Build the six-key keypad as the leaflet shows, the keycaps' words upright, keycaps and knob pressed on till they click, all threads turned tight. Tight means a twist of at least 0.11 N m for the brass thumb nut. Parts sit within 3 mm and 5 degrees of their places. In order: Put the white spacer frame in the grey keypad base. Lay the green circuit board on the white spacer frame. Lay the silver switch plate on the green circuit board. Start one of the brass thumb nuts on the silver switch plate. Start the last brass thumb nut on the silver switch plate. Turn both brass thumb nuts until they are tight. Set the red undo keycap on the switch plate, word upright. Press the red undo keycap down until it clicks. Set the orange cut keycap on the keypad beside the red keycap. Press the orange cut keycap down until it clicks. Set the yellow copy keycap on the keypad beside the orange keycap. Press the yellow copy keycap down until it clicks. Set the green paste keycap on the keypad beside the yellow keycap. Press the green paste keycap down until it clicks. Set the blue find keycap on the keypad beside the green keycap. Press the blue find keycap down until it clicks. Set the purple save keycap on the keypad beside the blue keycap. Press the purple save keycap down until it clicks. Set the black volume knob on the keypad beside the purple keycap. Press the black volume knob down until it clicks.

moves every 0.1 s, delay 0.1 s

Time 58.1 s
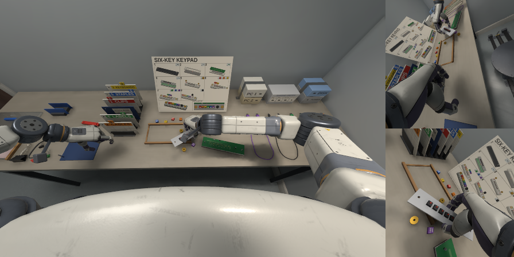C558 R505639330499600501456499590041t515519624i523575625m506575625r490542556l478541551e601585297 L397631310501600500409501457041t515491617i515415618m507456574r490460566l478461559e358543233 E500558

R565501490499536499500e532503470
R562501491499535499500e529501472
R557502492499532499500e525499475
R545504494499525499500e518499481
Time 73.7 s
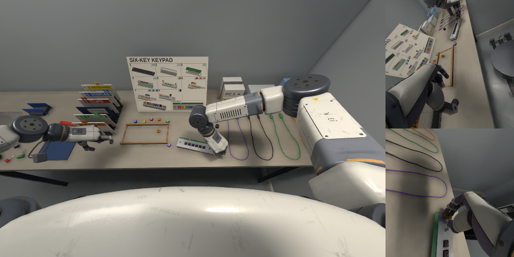C558 R529644311500600500581500442012t515534624i524560625m506560625r490543556l478541551e579563317 L397631309500600500409500458042t515492618i515414619m507456575r490460566l478461559e358543233 E500558

Lt500516506i505483505m499456547
Lt500514502i506488501m501443535
Lt500509499i505494499m502459514
Lt499504499i503499500m501476501
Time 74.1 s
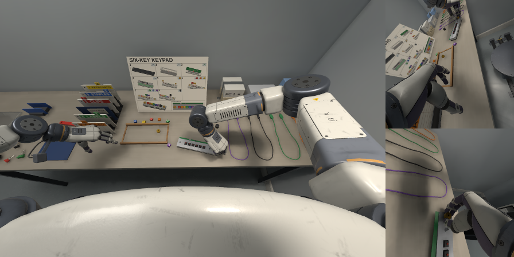C558 R529644311500600500581500442012t515534624i524560625m506560625r490543556l478541551e579563317 L397631309500600500409500458092t516509624i522396625m506409625r490460566l478461559e358543233 E500558

hold
Lm500494500
hold
hold
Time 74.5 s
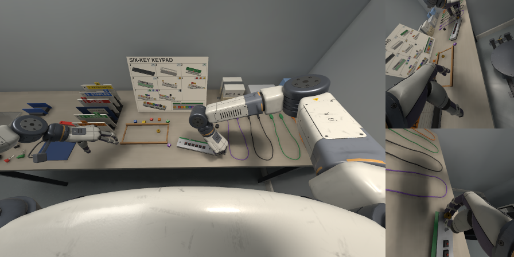C558 R529644311500600500581500442012t515534624i524560625m506560625r490543556l478541551e579563317 L397631309500600500409500458096t515512623i524394624m506394625r490460566l478461559e358543233 E500558

L505500503t500483501i500511501m500512500
L512500508500501500500
L524500516500503500500t500486500i500513500m500512500
L535500524500504500500t500488500i500511500m500512500
L545500531500504500500t500485500i500512500m500512500
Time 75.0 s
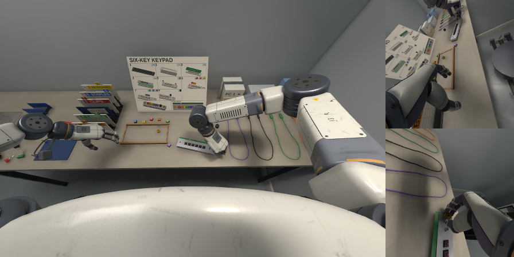C558 R529644312500600500581500442012t515534624i524560625m506560625r490543556l478541551e579563317 L404631314500600500408500460072t515495624i524409625m506407625r490460566l478461559e358547240 E500558

L551500535500504500500t500485500i500512500m500512500
L553500536500505500500t500488500i500512500m500512500
L554502536500505500500t500491500i500512500m500512500
L554507537500505500500t500493500i500511500m500512500e519524555
